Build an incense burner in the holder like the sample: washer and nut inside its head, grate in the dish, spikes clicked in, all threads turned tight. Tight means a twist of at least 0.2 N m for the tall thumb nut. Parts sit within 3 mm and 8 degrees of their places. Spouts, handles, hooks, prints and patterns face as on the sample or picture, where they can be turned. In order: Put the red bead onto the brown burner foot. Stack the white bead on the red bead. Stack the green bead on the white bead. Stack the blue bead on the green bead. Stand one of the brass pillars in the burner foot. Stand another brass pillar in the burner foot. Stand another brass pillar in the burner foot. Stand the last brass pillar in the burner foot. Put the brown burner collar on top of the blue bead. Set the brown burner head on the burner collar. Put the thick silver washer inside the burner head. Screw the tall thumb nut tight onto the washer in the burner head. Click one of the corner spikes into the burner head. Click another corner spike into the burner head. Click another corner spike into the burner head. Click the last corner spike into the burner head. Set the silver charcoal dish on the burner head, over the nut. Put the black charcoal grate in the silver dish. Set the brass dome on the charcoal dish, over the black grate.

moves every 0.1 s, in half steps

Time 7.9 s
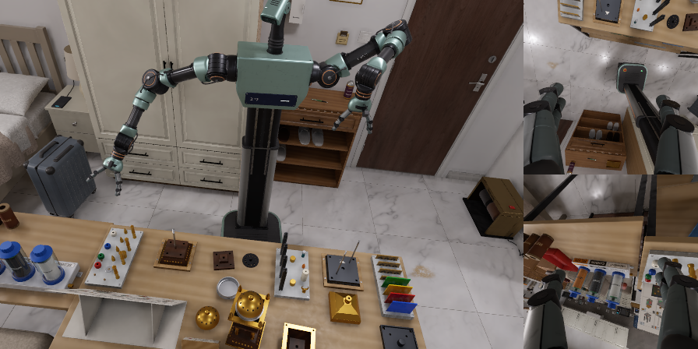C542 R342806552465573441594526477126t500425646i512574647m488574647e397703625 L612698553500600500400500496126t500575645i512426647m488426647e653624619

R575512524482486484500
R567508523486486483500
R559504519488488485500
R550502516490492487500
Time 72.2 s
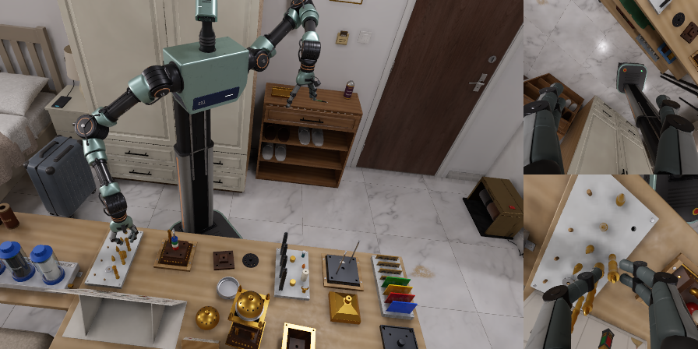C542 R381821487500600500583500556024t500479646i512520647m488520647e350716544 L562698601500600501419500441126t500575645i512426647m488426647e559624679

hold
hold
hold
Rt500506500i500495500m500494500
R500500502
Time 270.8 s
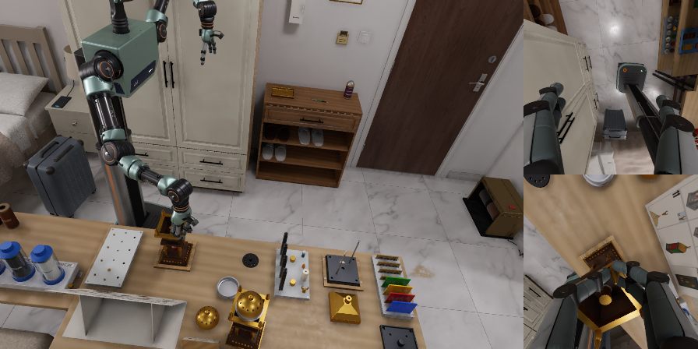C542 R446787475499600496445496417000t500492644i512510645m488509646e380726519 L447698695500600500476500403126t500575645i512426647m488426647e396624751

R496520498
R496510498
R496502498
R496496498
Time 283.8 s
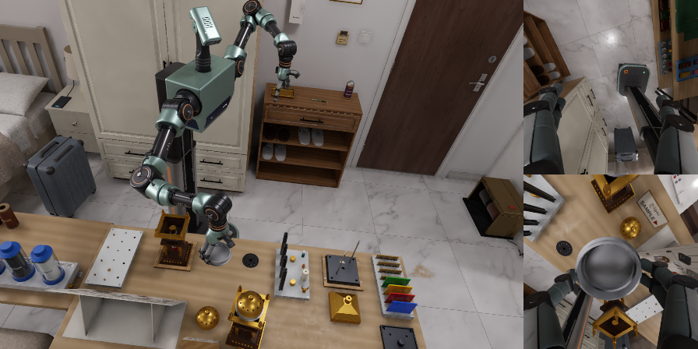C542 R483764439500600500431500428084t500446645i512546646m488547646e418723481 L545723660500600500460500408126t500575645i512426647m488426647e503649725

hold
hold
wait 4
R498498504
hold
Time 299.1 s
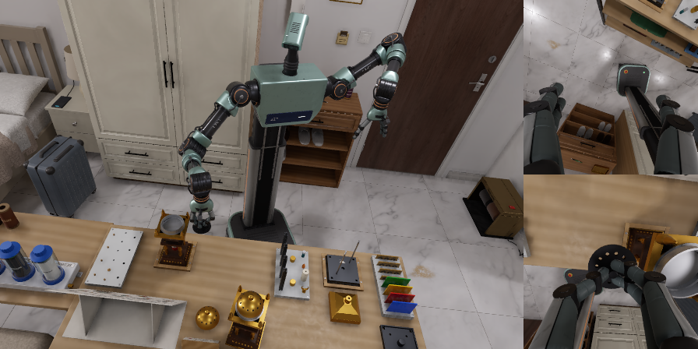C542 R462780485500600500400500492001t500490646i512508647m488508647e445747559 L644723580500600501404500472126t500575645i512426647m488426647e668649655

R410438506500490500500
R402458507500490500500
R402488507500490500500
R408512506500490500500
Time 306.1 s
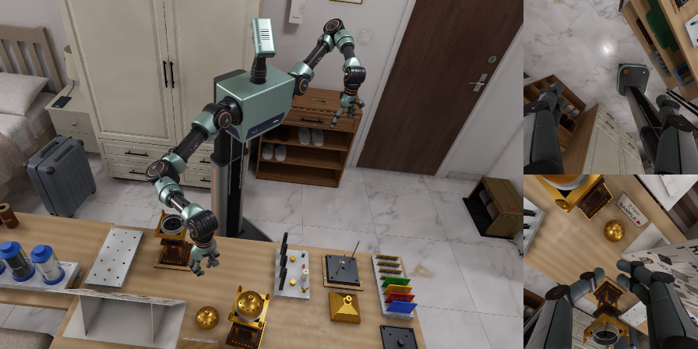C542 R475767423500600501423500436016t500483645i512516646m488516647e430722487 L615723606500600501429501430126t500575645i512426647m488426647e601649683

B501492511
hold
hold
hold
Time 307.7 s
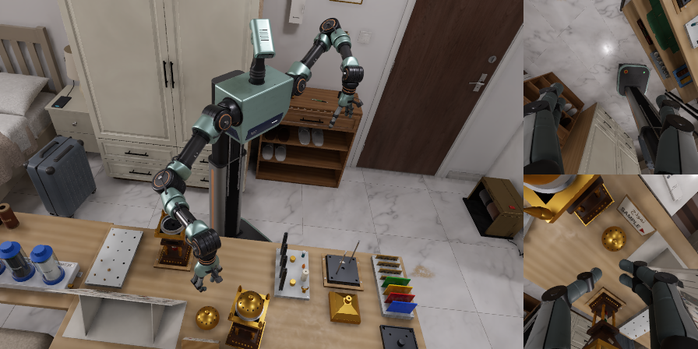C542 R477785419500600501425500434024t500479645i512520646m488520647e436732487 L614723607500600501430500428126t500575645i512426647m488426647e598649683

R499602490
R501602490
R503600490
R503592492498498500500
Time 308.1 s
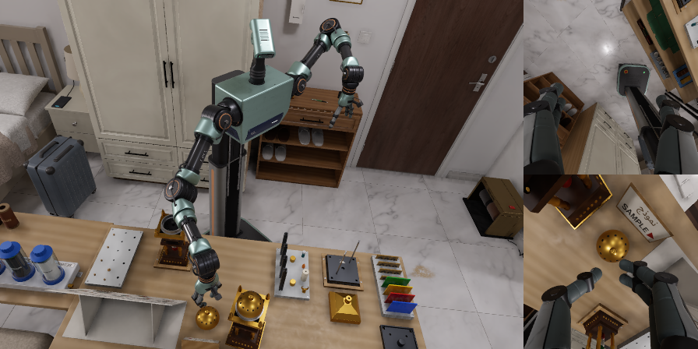C542 R477808416500600501425501434024t500479645i512520646m488520647e446743489 L614723607500600500430500428126t500575645i512426647m488426647e598649683

R501568494
R500544498
R500518500
R500504502
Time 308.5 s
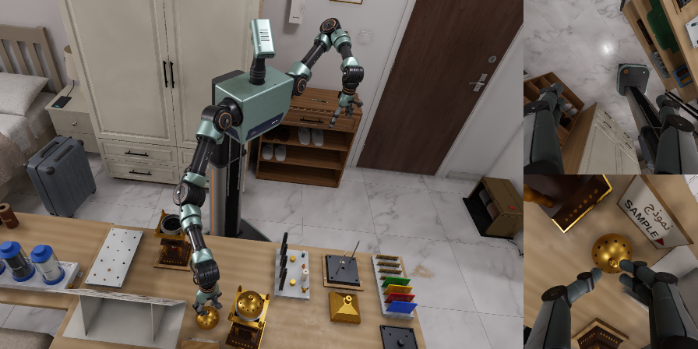C542 R477819415500600500425500434024t500479645i512520646m488520647e452746489 L614723607500600501430500428126t500575645i512426647m488426647e598649683

hold
hold
R498506500
R498518500
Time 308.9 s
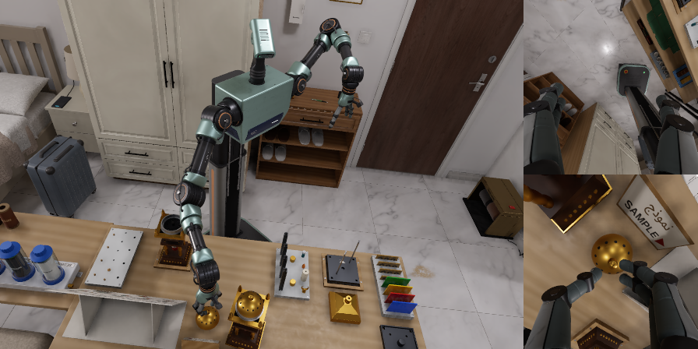C542 R477820415500600500425500434024t500479645i512520646m488520647e452747489 L614723607500600500430500428126t500575645i512426647m488426647e598649683

R500524500
R500524498
R498520500
R498518502
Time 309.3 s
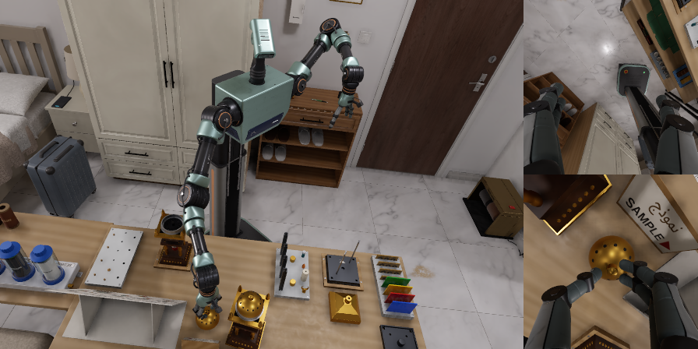C542 R477825415500600500425500434024t500479645i512520646m488520647e456747489 L614723607500600501430500428126t500575645i512426647m488426647e598649683

hold
hold
hold
R498500502t500504500i500495500m500495500
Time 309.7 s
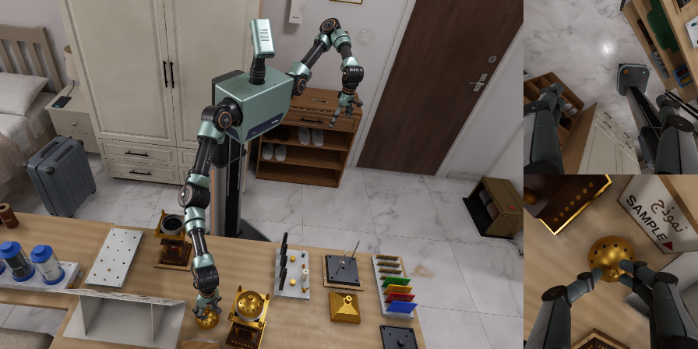C542 R477826415500600500425500434024t500479645i512520646m488520647e457748489 L614723607500600501430500428126t500575645i512426647m488426647e598649683

hold
Rt500504500i500495500m500495500
Rt500504500i500495500m500495500
R500498502t500504500i500495500m500495500
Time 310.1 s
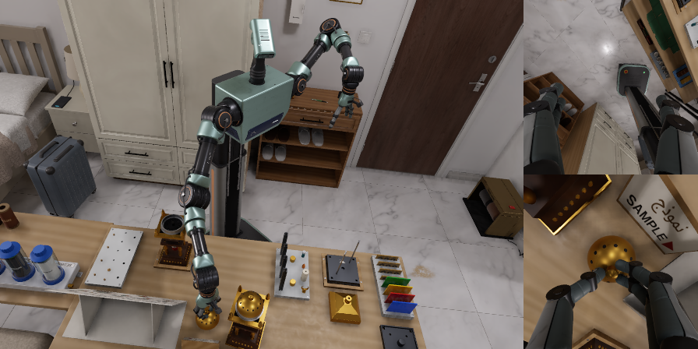C542 R477827415500600500425500434013t500484645i512514647m488514647e457748489 L614723607500600501430500428126t500575645i512426647m488426647e598649683

Rt500504500i500495500m500495500
Rt500499500i500495500m500500499
Rt500502499i500498499m500497499
Rt500507497i500496497m500494497
R500496502t500509497
R498482502t500508497i500496498
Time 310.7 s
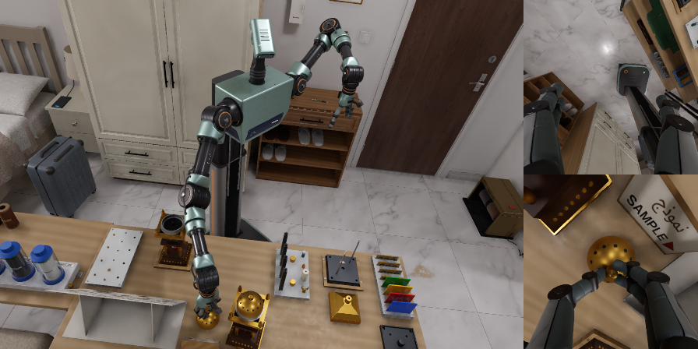C542 R477827415500600500425500434009t500486645i512511646m488512646e457748489 L614723607500600501430500428126t500575645i512426647m488426647e598649683

R498464502
R498440502500502500500m500494498
R500422502i500495499
R498404500t500508497i500494498m500493497
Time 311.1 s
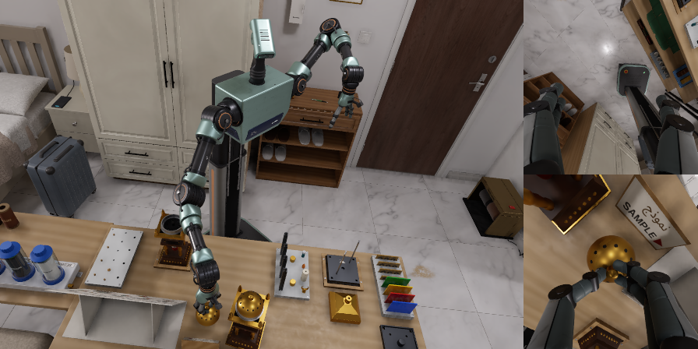C542 R477816415500600500425500434008t500486645i512511646m488512646e451745489 L614723607500600501430500428126t500575645i512426647m488426647e598649683

R500396500t500509496m500492497
R500392502i500494497m500491497
R500392504
R499390506500502498500i500494498
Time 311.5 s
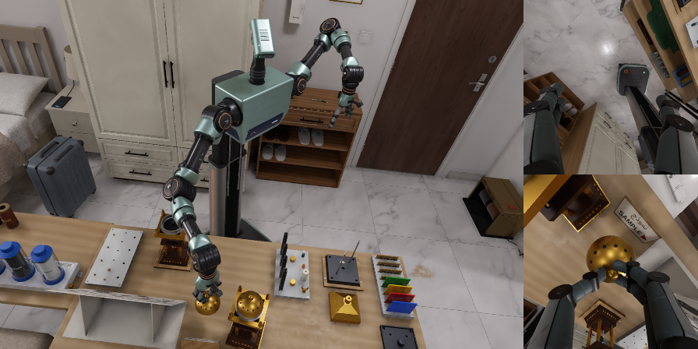C542 R477793415500600500425499434008t500487645i512511646m488512646e443738486 L614723607500600501430500428126t500575645i512426647m488426647e598649683

R499394510
R499392512
R500392514
R500398516
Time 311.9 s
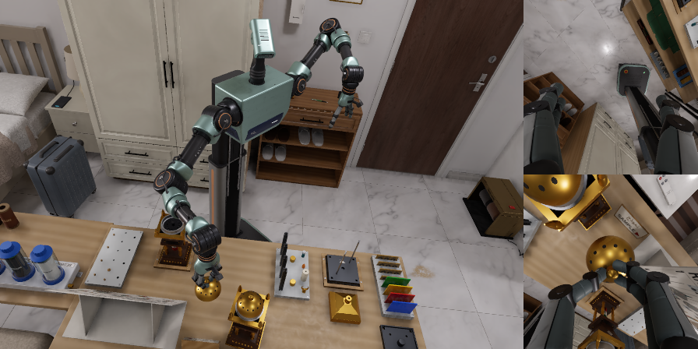C542 R477771416500600499424500435008t500487645i512511646m488512647e436727484 L614723607500600501430500428126t500575645i512426647m488426647e598649683

R498410518
R498430514
R497456510500502500500
R499478506
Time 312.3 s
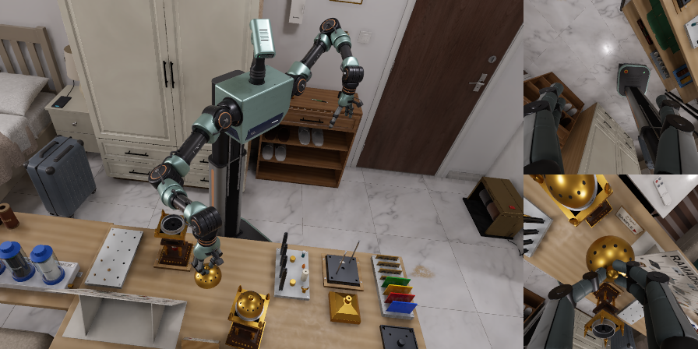C542 R477756419500600499424500435008t500487645i512511646m488512647e434720482 L614723607500600501430500428126t500575645i512426647m488426647e598649683

R498492504
hold
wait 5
R500498504
hold
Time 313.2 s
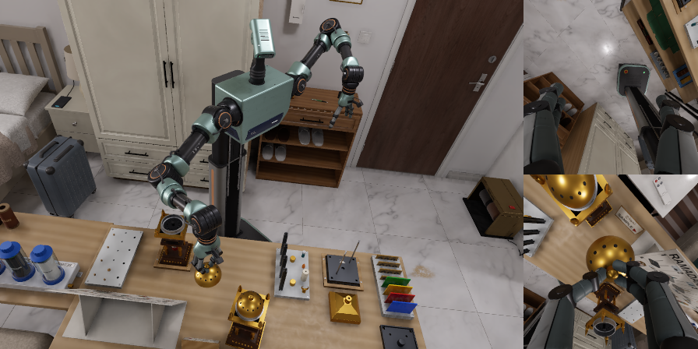C542 R477756419500600500424500435008t500487645i512511646m488512647e433720482 L614723607500600501430500428126t500575645i512426647m488426647e598649683

hold
hold
B500503497
B499510486
B498520471
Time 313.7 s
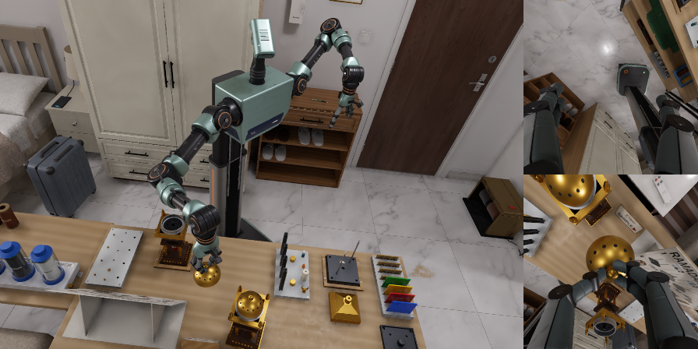C542 R475756420500600500423500437008t500487645i512511646m488512647e433720484 L615723606500600501429501429126t500575645i512426647m488426647e600649683

B498531457
B498540446
B498546438
B498550431
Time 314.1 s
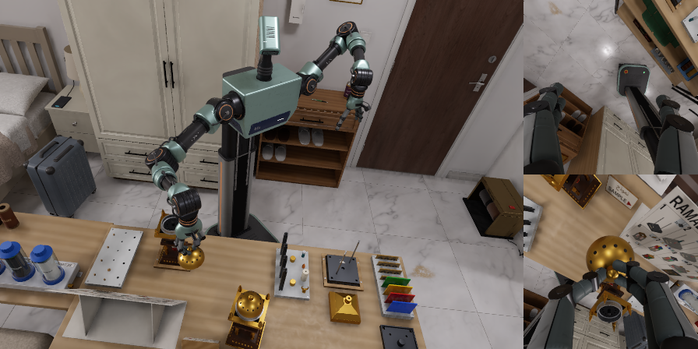C542 R458756439500600500414500449008t500487645i512511646m488512647e426720508 L625723600500600500419500441126t500575645i512426647m488426647e623650679

B499552428
B499551428
B499548432
B499544437
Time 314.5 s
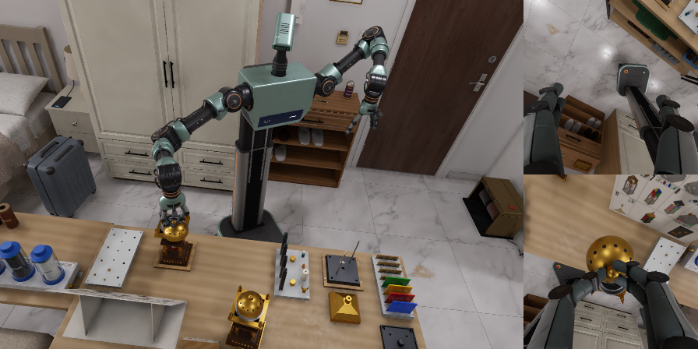C542 R440756468500600499405500469008t500487645i512511646m488512647e423720542 L638723590500600501409500460126t500575645i512426647m488426647e651648666

B498536449
B498528460
B499518474
hold
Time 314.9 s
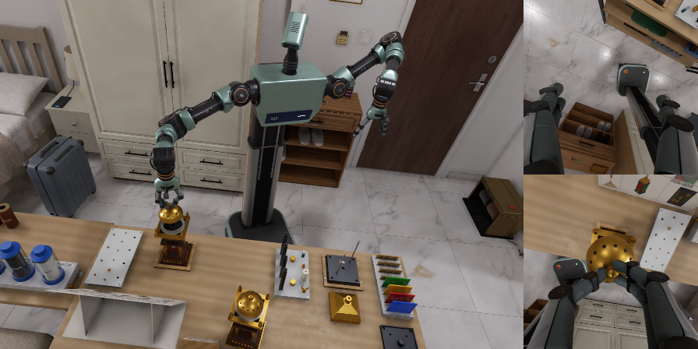C542 R433755486500600499402500481008t500487645i512511646m488512647e425720562 L644724583500600500404500471126t500575645i512426647m488426647e666649657

hold
R492502499502500500500
hold
hold
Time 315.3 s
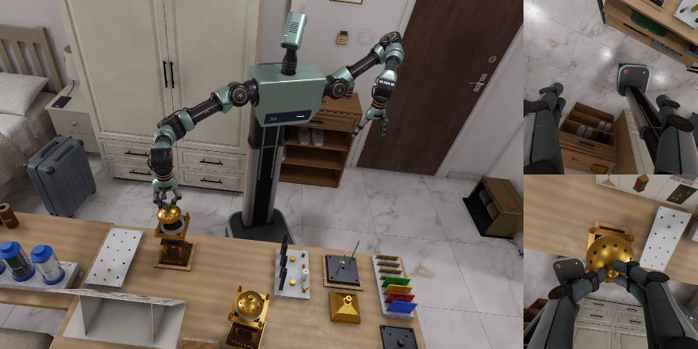C542 R432756485500600500402500481008t500487645i512511646m488512647e425720561 L643723582500600501404501471126t500575645i512426647m488426647e666649656

hold
hold
hold
hold
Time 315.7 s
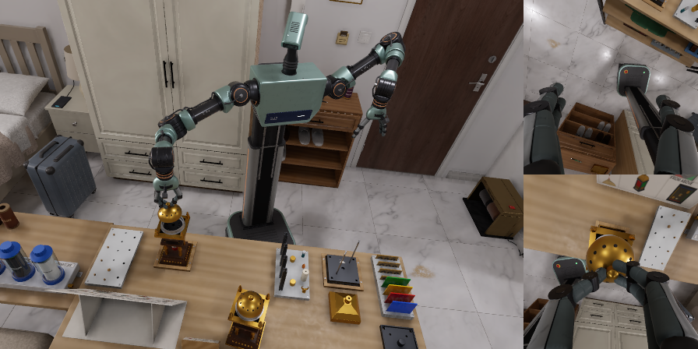C542 R432755486500600500402500481008t500487645i512511646m488512647e425720561 L644723582500600500404500471126t500575645i512426647m488426647e667649657

hold
R500510504
R505522507500502500500
R508536513500504500500
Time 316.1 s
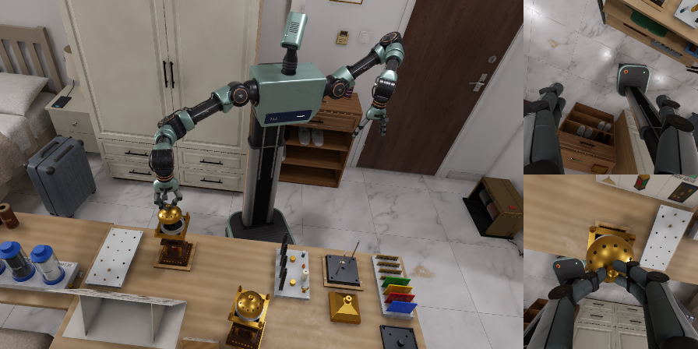C542 R432759486500600500402500482008t500487645i512511646m488512647e425721562 L643723582500600501404500471126t500575645i512426647m488426647e667649657

R508544513500506500500
R505540509
R503528506498502500500
R500514504498502500500
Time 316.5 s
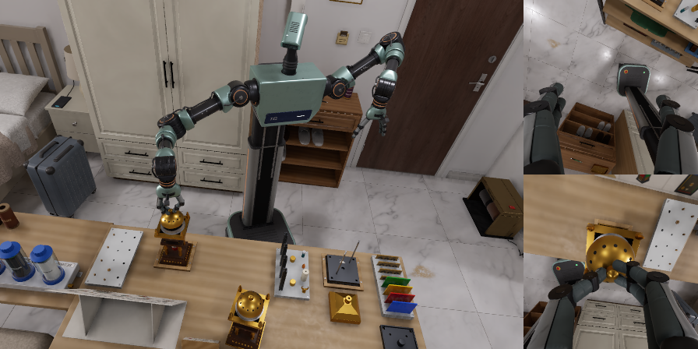C542 R434767487500600500401500484008t500487645i512511646m488512647e423722565 L643723582500600500404500471126t500575645i512426647m488426647e667649657

hold
hold
hold
hold
R502498504498498502500
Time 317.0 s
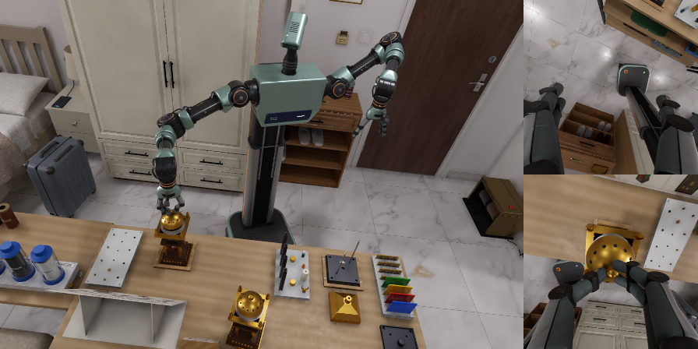C542 R433768487500600500401500485008t500487645i512511646m488512647e423721565 L643723582500600501404500471126t500575645i512426647m488426647e667649657

R503500506496496502500
R503502506494496505500
R503504506
R503506506496498502500
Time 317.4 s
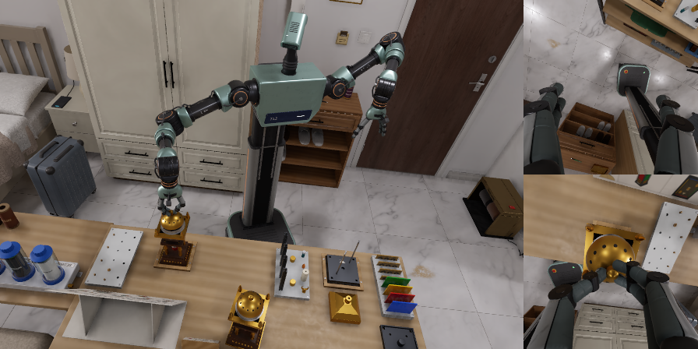C542 R434769488497600497402497483008t500487645i512511646m488512647e421719567 L643723582500600501404500471126t500575645i512426647m488426647e667649657

R502510504
hold
hold
hold
hold
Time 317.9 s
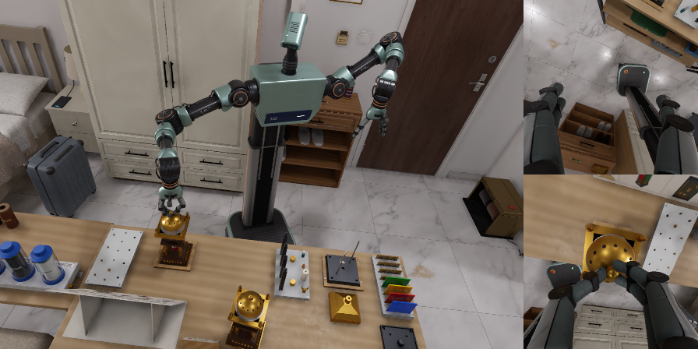C542 R434770488497600496402496482007t500487645i512511646m488512647e421719568 L643723582500600500404500471126t500575645i512426647m488426647e666649657

hold
R500502504
R500504504
hold
Rt500508497m500490496
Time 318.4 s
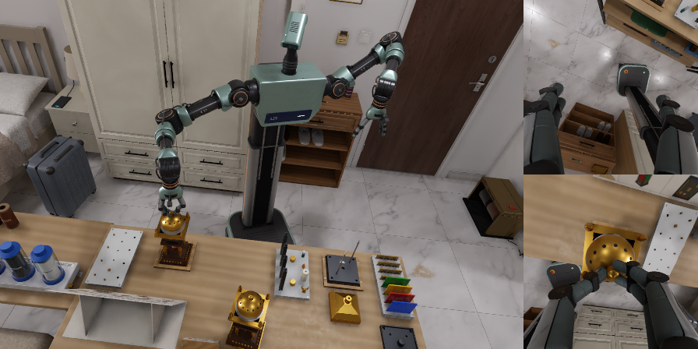C542 R434771488497600496402496482007t500487644i512510646m488512647e421719568 L643723582500600500404500471126t500575645i512426647m488426647e666649657

R500502500
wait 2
Rt500506498i500496498m500493497
Rt500502499i500498499m500497499
R500500502t500499500i500501500m500501500
Rt500498500i500502500m500502500
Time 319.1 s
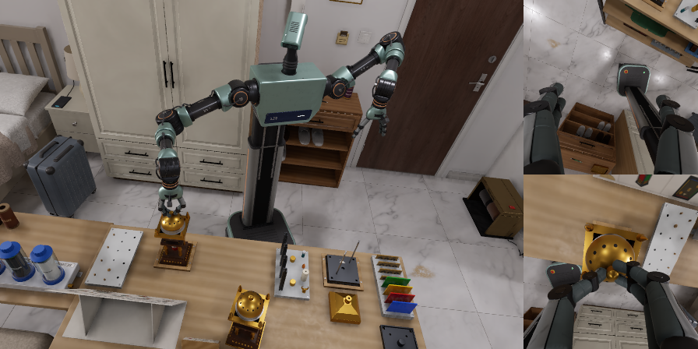C542 R434771488497600496402496482009t500486645i512511646m488513647e421719568 L644723582500600500404500471126t500575645i512426647m488426647e666649656

Rt500497500i500504500m500503500
Rt500496500i500505500m500504500
Rt500494501i500508501m500507500
Rt500496501i500506501m500505500
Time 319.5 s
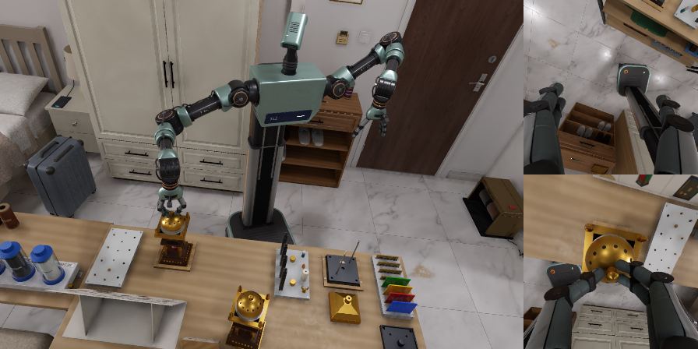C542 R434771488497600496402496482018t500481645i512516646m488517647e421719568 L643723582500600501404500471126t500575645i512426647m488426647e666649657

R500494504m500503500
R500482504
R505466506
R519458510502500496500
